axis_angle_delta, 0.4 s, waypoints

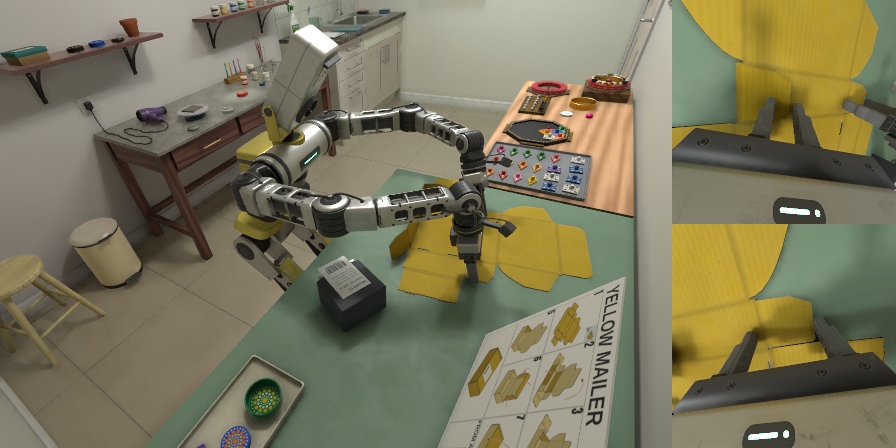R 645 -118 17, 24 8 -97, 12 -99 -5, 80. L 623 85 29, 36 -41 -84, -5 -91 42, 26. Base. Camera 680 -802 672, -42 66 -62, 88 47 -10

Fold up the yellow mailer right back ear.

right position: 0.0 0.9 -0.2; rotation: -0.15 0.96 -0.25 0.6; gripper: 8.0
left position: 0.1 -0.1 -1.4; rotation: 0.19 0.98 -0.10 0.9; gripper: 2.6
base: 0.0 0.0 0.0
